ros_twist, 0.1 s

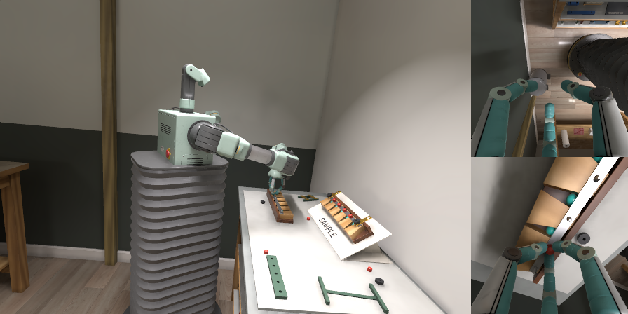R 547 -51 67, -1 0 -100, -86 50 1, 11, tips 0 -13 146, 13 7 146, -12 6 146. L 354 386 197, 0 0 -100, 0 -100 0, 44, tips 0 30 147, 25 -15 146, -26 -15 147. Base. Camera -385 -1098 547, 52 83 -21, 86 -51 9

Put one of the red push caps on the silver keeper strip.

right_twist: {linear: {x: 0.000, y: 0.000, z: 0.000}, angular: {x: 0.00, y: 0.00, z: 0.00}}
right_gripper: {position: 0.013}
right_thumb: {thumb_x: 0.000, thumb_y: -0.021, thumb_z: 0.005}
right_index: {index_x: 0.021, index_y: 0.012, index_z: 0.004}
right_middle: {middle_x: -0.017, middle_y: 0.010, middle_z: 0.006}
left_twist: {linear: {x: 0.000, y: 0.000, z: 0.000}, angular: {x: 0.00, y: 0.00, z: 0.00}}
left_gripper: {position: 0.044}
left_thumb: {thumb_x: 0.000, thumb_y: 0.000, thumb_z: 0.000}
left_index: {index_x: 0.000, index_y: 0.000, index_z: 0.000}
left_middle: {middle_x: 0.000, middle_y: 0.000, middle_z: 0.000}
cmd_vel: {linear: {x: 0.000, y: 0.000}, angular: {z: 0.00}}
